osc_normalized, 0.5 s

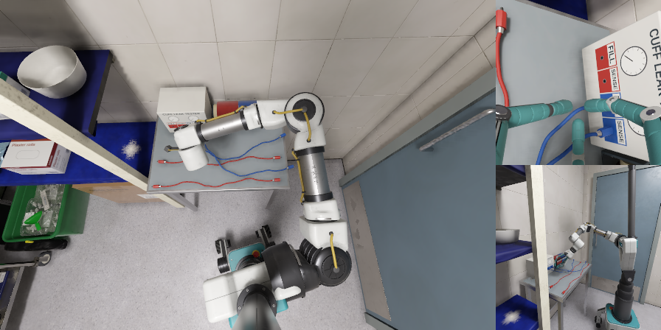R 646 115 105, 66 15 -74, 58 -72 38, 17, tips 0 -15 199, 13 7 200, -13 7 200. Base. Camera 148 -19 945, 34 -10 -93, -28 -96 0

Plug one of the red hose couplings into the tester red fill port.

[-0.118, 0.300, -0.005, -0.040, 0.106, 0.528, 0.80, 0.000, 0.000, 0.000, 0.000, 0.000, 0.000, 0.000, 0.000, 0.000, 0.000, 0.000, 0.000]
